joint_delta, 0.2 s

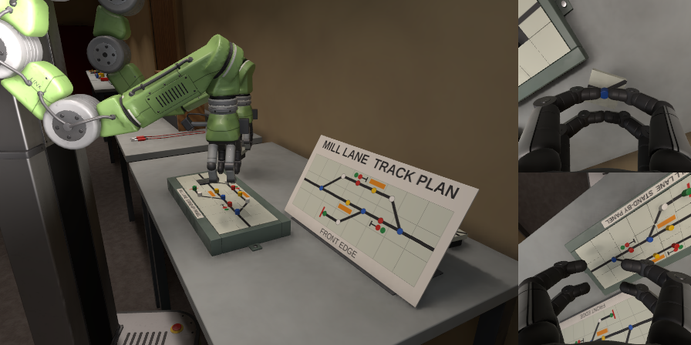R joints -7 -35 60 92 109 161 31, 373 -161 140, 0 1 -100, 10 99 1, 43, tips 18 -30 132, 18 29 132, -18 29 132, -18 -29 132. L joints 5 -18 35 98 115 153 14, 403 226 91, 0 1 -100, 12 99 1, 7, tips 18 11 130, 18 -12 130, -18 -6 129, -18 6 130. Torso joints 771. Base. Camera 429 -903 423, 2 94 -34, 100 -3 -2

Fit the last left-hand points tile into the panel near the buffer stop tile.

R506484540481483514479519t500490509i500509508m500510508r500490508 L457454533507514487371493t500495497i500510495m500507496r500491495 B500500500
